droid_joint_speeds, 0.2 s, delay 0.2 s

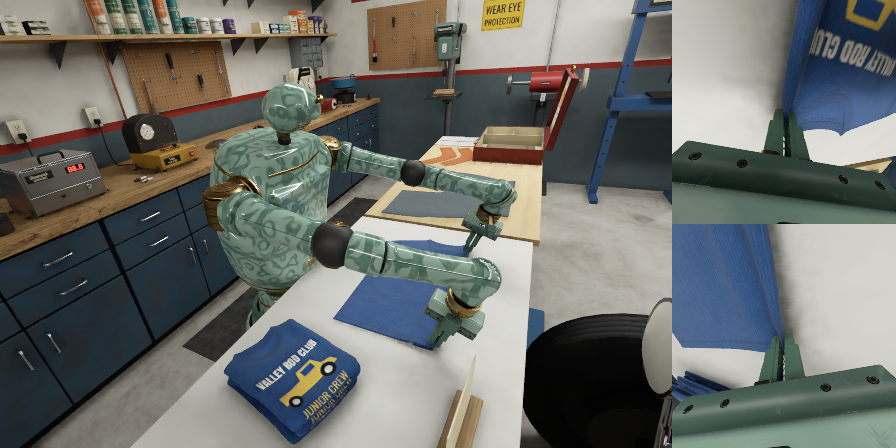R joints 100 10 -112 36 -102 114 -104, 616 -175 23, -35 0 -94, 94 0 -35, 4. L joints 86 22 -68 43 126 -136 -19, 613 264 21, -34 -1 -94, -94 0 34, 4. Torso joints 239. Base. Camera 732 -768 631, -46 77 -45, 88 48 -8

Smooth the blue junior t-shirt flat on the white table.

[0.02, 0.01, 0.01, 0.05, -0.01, -0.06, 0.07, 0.73, 0.00, 0.03, 0.03, 0.07, -0.08, 0.08, -0.04, 0.73, 0.000, 0.000, 0.000, 0.00]
